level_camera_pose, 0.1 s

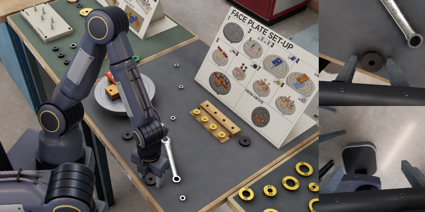R -142 736 330, 0 100 0, -36 0 -93, 110. L -39 1032 709, 0 100 0, 82 0 -57, 54. Base. Camera 1046, -1 70 71, 100 1 0
R464684333500600500464500407110 L490758427500600500582500443054 B500500500

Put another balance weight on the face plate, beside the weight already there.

L490758427500600500582500443014
